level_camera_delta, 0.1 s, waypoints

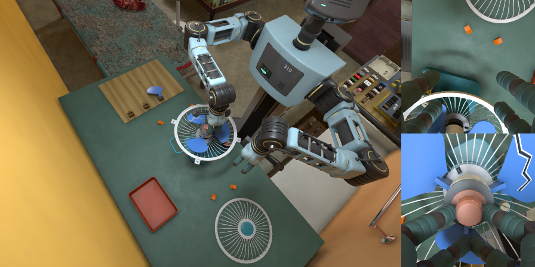R 129 723 385, 1 100 0, -11 0 99, 19, tips 18 -16 130, 19 19 131, -19 6 129, -19 -3 129. L 234 642 215, 0 100 0, -69 0 -72, 55, tips 19 35 131, 19 -36 131, -19 -36 131, -19 36 131. Base. Camera 971, 10 89 43, 99 -11 0

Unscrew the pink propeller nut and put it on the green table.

R501497501500500500485t500509497i500486495m500488494r500512494 L500500501499500500501t500500500i500500500m500500500r500500500 B500500500
